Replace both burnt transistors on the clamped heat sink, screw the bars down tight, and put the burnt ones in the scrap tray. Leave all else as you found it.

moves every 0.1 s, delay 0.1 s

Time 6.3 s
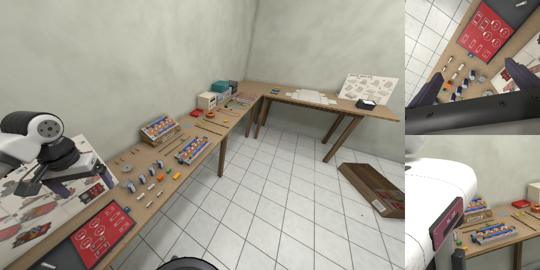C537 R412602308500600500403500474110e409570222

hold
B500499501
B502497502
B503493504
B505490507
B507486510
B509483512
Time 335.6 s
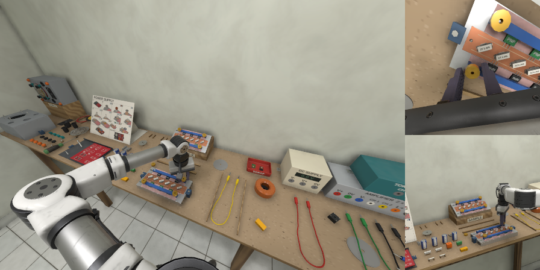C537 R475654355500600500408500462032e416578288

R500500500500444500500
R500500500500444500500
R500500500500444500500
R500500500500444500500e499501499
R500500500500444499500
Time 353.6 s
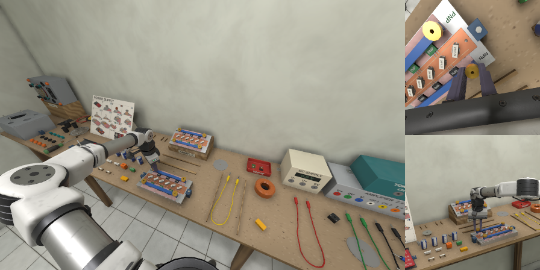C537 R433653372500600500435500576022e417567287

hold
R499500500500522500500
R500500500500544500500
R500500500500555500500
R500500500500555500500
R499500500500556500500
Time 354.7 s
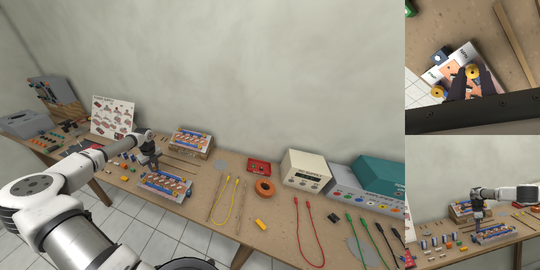C537 R433653371501600500575500566022e415573286

R499500501501556500500
R499500501501556500500
R500500501500556500500
R500500501500556500500
R500500501501555500500
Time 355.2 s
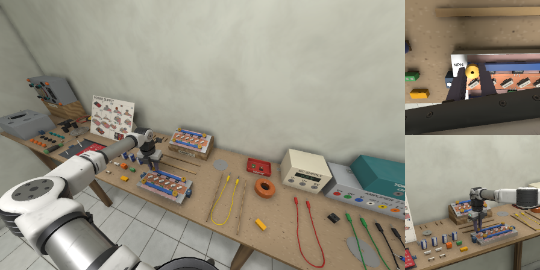C537 R433653371500600499597500474022e415576285

R500500501501555500500
R500500501500556500500
R500500501500556500500
R500500501500556500500
R500500500500556500500
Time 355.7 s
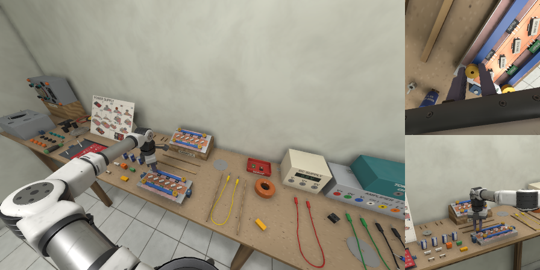C537 R433653371500600499533499406022e414578285

R500500500500556500500
R500500500500556500500
R500500500500556500500
R500500500500556500500
R500500500500555500500
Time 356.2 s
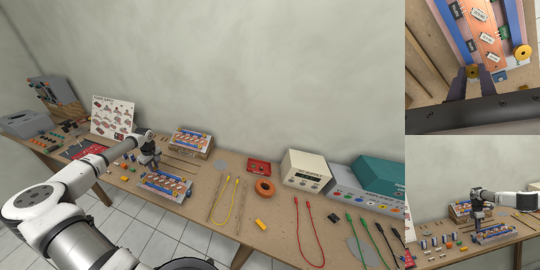C537 R433653371500600500440499420022e414580285

R500500500500555500500
R500500500500556500500
R500500500500553500510
R500500500500534500500
R500500500500514500500
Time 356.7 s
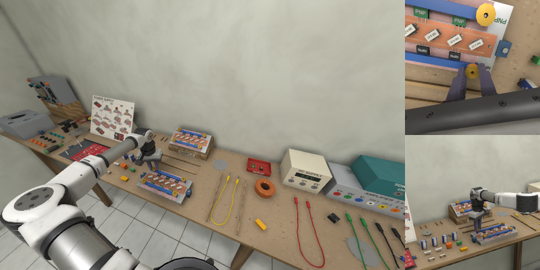C537 R433653372500600500400500501022e414581284

hold
hold
hold
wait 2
R500500500500478500500
R500500500500456500500
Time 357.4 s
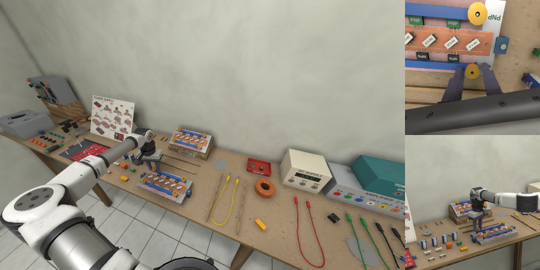C537 R433653372500600500400500506032e414582284

R500500500500445500500
R500500500500445500500
R500500500500444500500
R500500500500444500500
R500500500500444500500e500501500
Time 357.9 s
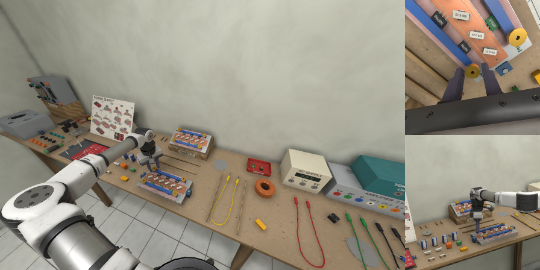C537 R433653372500600500431499427032e414580285

R500500500500444500500
R500500500500444500500
R500500500500444500500
R500500500501444500500
R500500500501444500500
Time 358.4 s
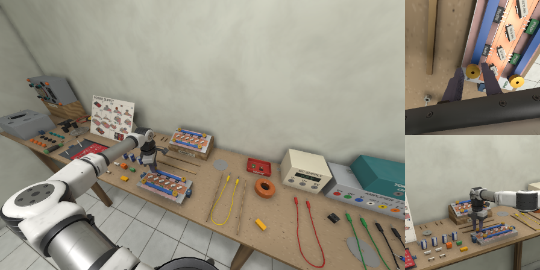C537 R433653372500600499522499403032e414579285

R500500499500444500500
R500500500500444499500
R500500500500445500500
R500500500500445500500
R500500500500444500500
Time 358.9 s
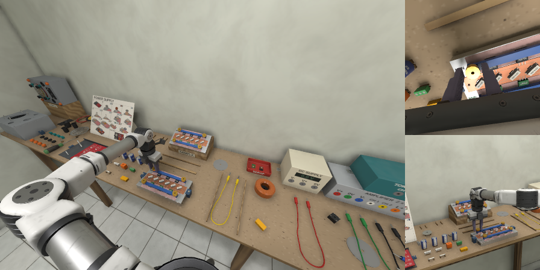C537 R433653372500600500593500464032e415577285

R500500500500444500500
R500500500500444500500
R500500500500444500500
R500500500500444500500
R500500500500444500500
